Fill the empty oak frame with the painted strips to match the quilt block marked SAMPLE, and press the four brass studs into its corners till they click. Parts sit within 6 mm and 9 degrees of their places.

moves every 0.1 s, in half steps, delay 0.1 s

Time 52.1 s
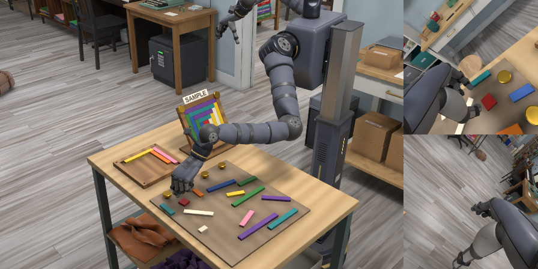C530 R531664744500600500424500565096t515488623i521606624m504606625r487607622l472604602e595618795 L483731542499600500576500565019t515477624i515429625m506456574r490460566l479461559e577694584

L539508463500440500500
L539514465500440500500
L533526471500446498500
L522538482500456498500
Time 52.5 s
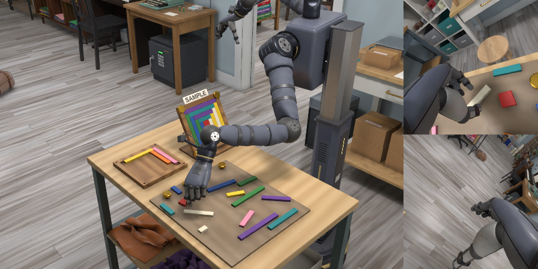C530 R531664744500600500424500565096t515488623i521606624m504606625r487607622l472604602e595618795 L493734533499600500535500594019t515477624i515429625m506456574r490460566l479461559e575699587

L508534492498472498500
L502516498498488500500
hold
hold
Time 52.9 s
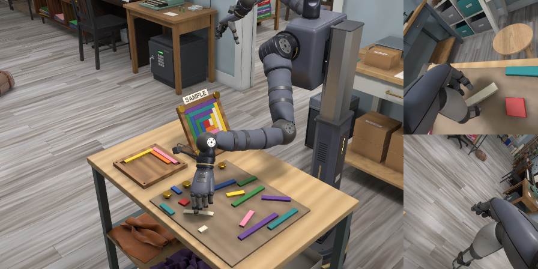C530 R530664744500600500424500566096t515488623i521606624m504606625r487607622l472604602e595618795 L494740531500600500518500598019t515477624i515429625m506456574r490460566l479461559e573701589

hold
L500512500t500496500i500505500
L498524500
L498522500t500496500i500505500
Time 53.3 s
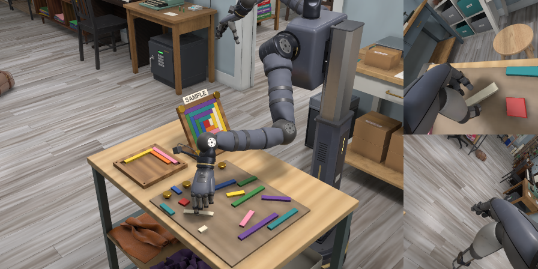C530 R531664744500600500424500566096t515488623i521606624m504606625r487607622l472604602e595618795 L494741531500600500518500598016t515475624i515432625m506456574r490460566l479461559e573702589

L500512502500498500500t500497500i500505500
Lt500497500i500504500
L500506502502500498500t500497500
Lt500499500i500503499
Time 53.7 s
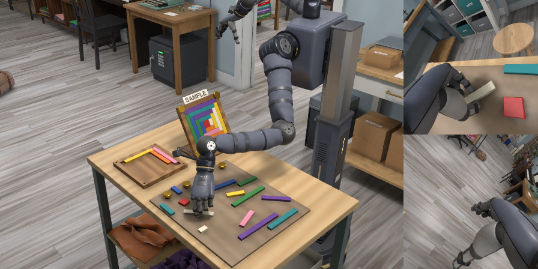C530 R531664744500600500424500566096t515488623i521606624m504606625r487607622l472604602e595618795 L494743531499600499517501599010t515471624i515435626m506456574r490460566l479461559e572703590

Lt500496499i501507498m500500498r500499498l500500499
Lt500496499i501507498m500500497r500500497l501500497
L500500502m500500497r500500497
L498476506500504500500m500500497r500500497l501499497
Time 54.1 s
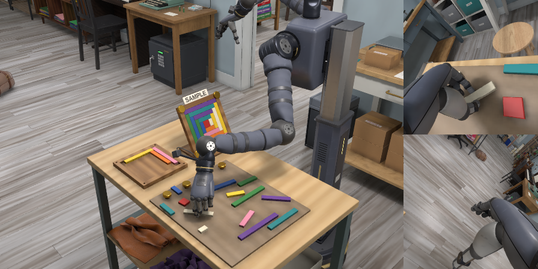C530 R531664744500600500424500565096t515488623i521606624m504606625r487607622l472604602e595618795 L494743531500600500517500598006t515469624i516439625m507456572r490460563l479461557e572702590

L492448514500510500500m500500497
L477446538498528500500t500496499m500500497r500499498l500499498e514484488
L463460561496546502500m500500497r500499498e520488490
L456478573496554502500e520494496
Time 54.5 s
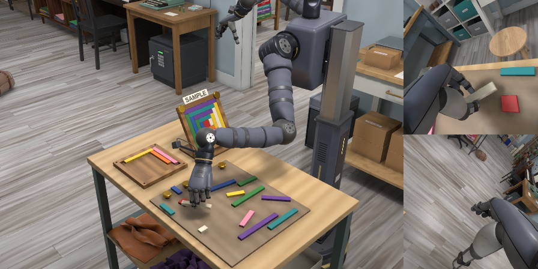C530 R530664744500600500424500566096t515488623i521606624m504606625r487607622l472604602e595618795 L491735535500600499528501596006t515469624i516440625m507456569r490459561l479460555e573700588

L452492577496556502500e512498500
L450500579496556504500e508496500
L450500579498556504500
L450498577498556504500
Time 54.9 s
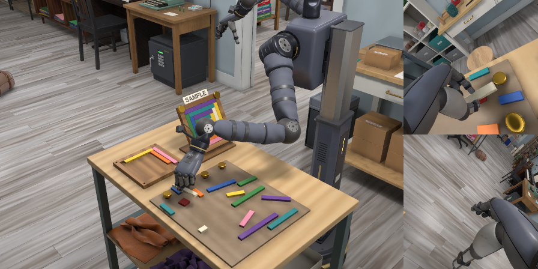C530 R530664744500600500424500566096t515488623i521606624m504606625r487607622l472604602e595617795 L481733552497600496564505577006t515469624i516440625m507456567r490459560l479460554e577699587

L450498577498556506500
L450498577498556506500
L450498577498556504500
L450496577500554506500
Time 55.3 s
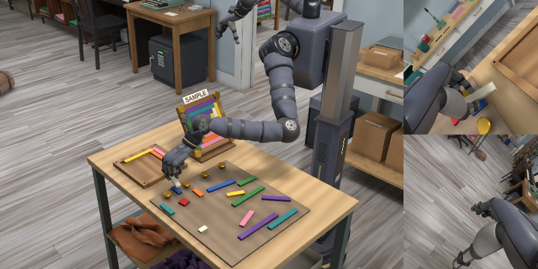C530 R531664744500600500424500566096t515488623i521606624m504606625r487607622l472604602e595617795 L470732569493600496590508543006t515469624i516440625m507456567r490459560l479460554e575697586

L452496577500554506500
L452498577500556506500
L450498577502556506500
L448496575502556506500
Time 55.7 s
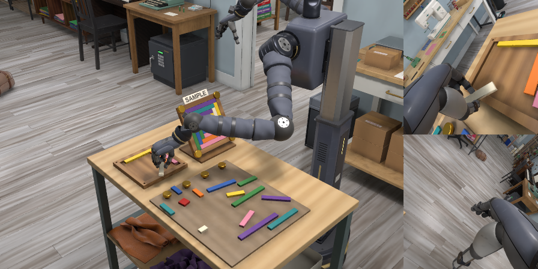C530 R531664744500600500424500565096t515488623i521606624m504606625r487607622l472604602e595617795 L459732586488599499599512502006t515469624i516440625m507456567r490459560l479460554e568693583

L446496575502556506500
L446496575502554506500
L446498573502554504500
L447508569504556504500
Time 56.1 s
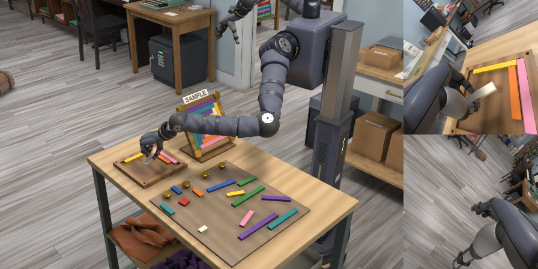C530 R531664744500600500424500566096t515488623i521606624m504606625r487607622l472604602e595617795 L447732603486599506591516462006t515469624i516440625m507456567r490459560l479460554e554689582

L451520563504554506500
L467536543502542504500
L484544520502530504500
L496532508502516502500t501496499i500503500m500500499r499499499
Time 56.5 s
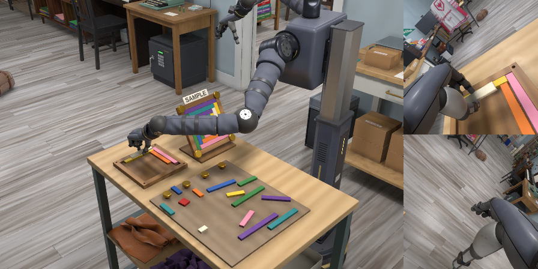C530 R530664744500600500424500566096t515488623i521606624m504606625r487607622l472604602e595617795 L436737617487598514568519429006t515469624i516440625m507456567r490459560l479460554e534690591

hold
hold
Lt501495499i501505499
hold
